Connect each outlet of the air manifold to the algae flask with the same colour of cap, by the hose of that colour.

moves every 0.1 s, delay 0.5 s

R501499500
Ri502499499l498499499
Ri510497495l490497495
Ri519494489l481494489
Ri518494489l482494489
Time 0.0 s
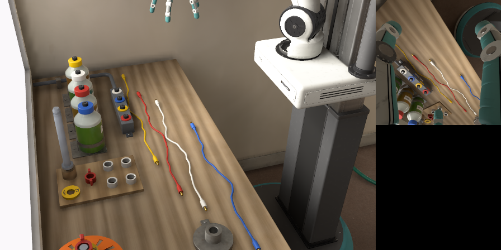C536 R489663659500600500528500404158t500410647i585472647m553573647r447573647l415472647e567561607

Ri516495489l484495489
Ri512496491l488496491
Ri507498494l493498494
Ri504499496l496499496
hold
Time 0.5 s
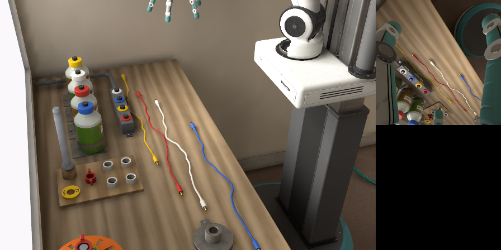C536 R489663659500600500528500404158t500410647i598468640m553573647r447573647l402468640e567561607

R498502495500503500500t500504500m498497500r502497500
R494506488500508500500t500507500m496494500r504494500
R490510481500512499500t500510500m494492500r506492500
R488513476500516499500t500510500m494492500r506492500
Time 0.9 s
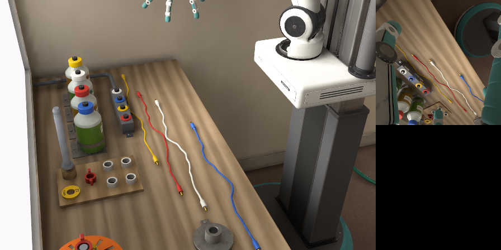C536 R489663659500600500528500404158t500410647i611464631m553573647r447573647l389464631e567561607

R486515473499518499500t500509500m494491500r506491500
R485516473499518499500t500507500m494491500r506491500
R485515473500518500500t500505500m494491500r506491500
R486515473500518500500t500505500m493491500r507491500
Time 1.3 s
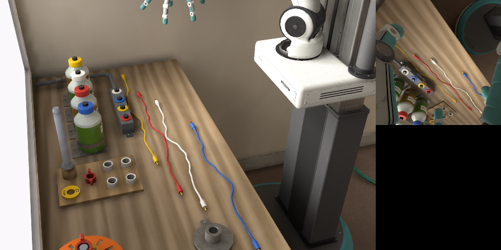C536 R487665656500600500520500402153t500415647i612464629m550568647r450568647l388464629e566561607

R486514473500518500500t500506500m493491500r507491500
R486514473500518499500t500507500m493491500r507491500
R486515473500518500500t500508500m493491500r507491500
R486515473501518500500t500508500m493491500r507491500
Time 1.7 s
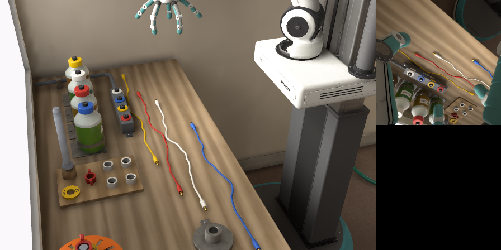C536 R480672644502600499494499400128t500427647i612464629m542558647r458558647l388464629e561562606

R487514473501519500500t500509500m493491500r507491500
R486514474500519500500t500509500m493490497r507490497
R486514475500518500500t500509500m493490493r507490493
R486514474501518501500t500509499m493490489r507490489
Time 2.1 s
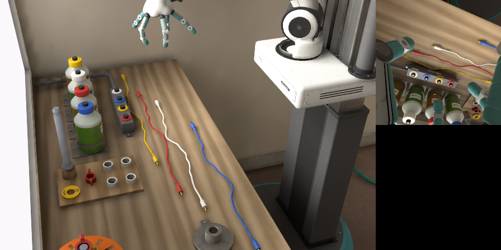C536 R473679632503600499466500406106t500434647i612464629m534547647r466547647l388464629e555564605

R487514474501518501500t500510499m494491488r506491488
R488514474500518501500t500511496m494492492r506492492
R487514475500518501500t500511492m494492496r506492496
R486514475500518502500t500511489m494491499r506491499
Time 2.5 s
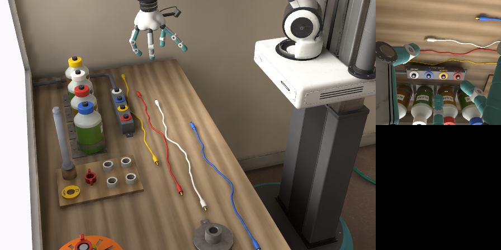C536 R467686620504600500441502419080t500445647i612464629m526536646r474536646l388464629e549567602

R487514475500518502500t500510490m497495500r503495500
R487513475500518502500t500510494m497496500r503496500
R489511479500516501500t500509497m498497500r502497500
R492508484500512501500t500508499
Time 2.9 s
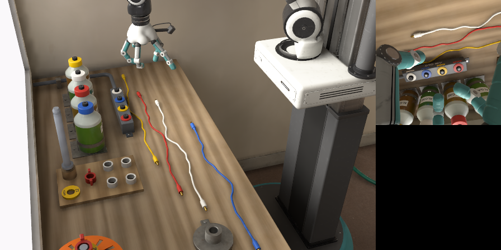C536 R460693607503600500419502442050t500459643i612464629m517524633r483524633l388464629e540571598

R496504491500507501500t500506500
Rt500506500
Rt500502499m498498499r502498499
R501499501t500505497i498500502m497496497r503496497l502500502
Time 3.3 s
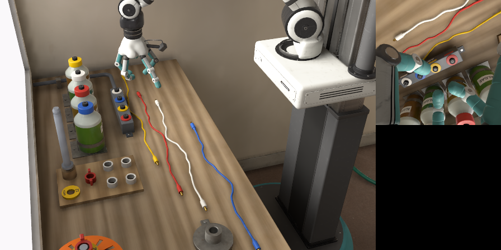C536 R454700596501600501406501465032t500472633i612464629m513518633r487518633l388464629e534575594

Rt500501500i500500501m499500500r501500500l500500501
Ri501500500m501501501r499501501l499500500
hold
hold
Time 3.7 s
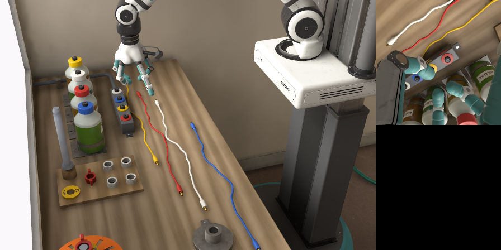C536 R452701594500600501404501471025t500479633i612464629m512516633r488516633l388464629e533576593

hold
B499499500
B495494500
B488484500
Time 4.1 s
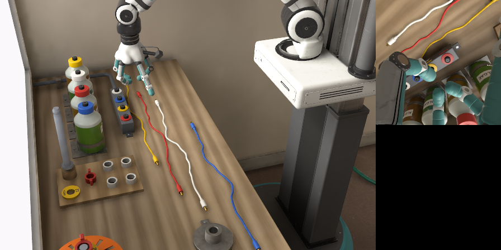C536 R452701594500600501404500471023t500480633i613463629m511515633r489515633l387463629e533576593

R502498503 B481474501
B475466501
B471461501
B469459501
B470460501
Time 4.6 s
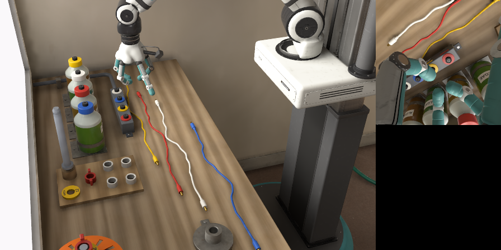C536 R453701595500600501404501471023t500480633i613464629m512516633r488516633l387464629e534576594

B472463500
B477470500
B484479501
B492489501
